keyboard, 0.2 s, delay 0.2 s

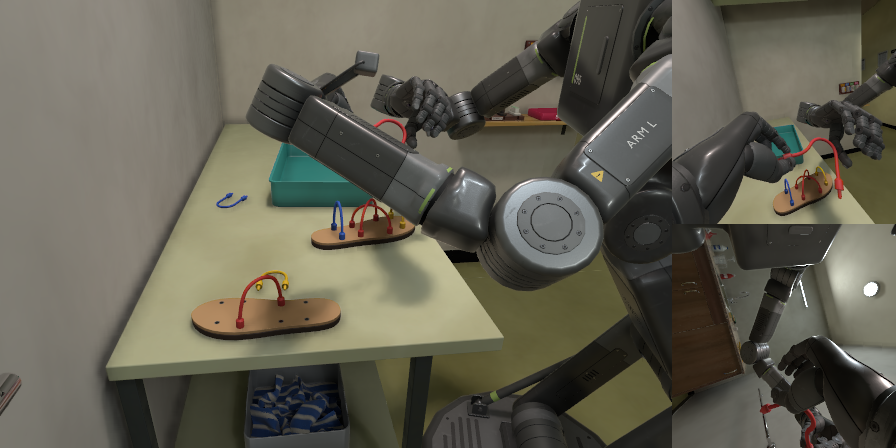R 141 173 707, -24 43 -87, 59 -65 -48, 27, tips 15 26 124, 21 68 125, 4 68 126, -12 69 122, -27 71 109. L 26 157 710, 48 67 57, 20 55 -81, 1, tips 16 -35 124, 16 -56 125, 7 -45 63, -10 -43 56, -22 -42 51. Base. Camera 454, 0 42 91, 100 -1 0

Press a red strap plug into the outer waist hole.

L> x1 B 1 0 5.2
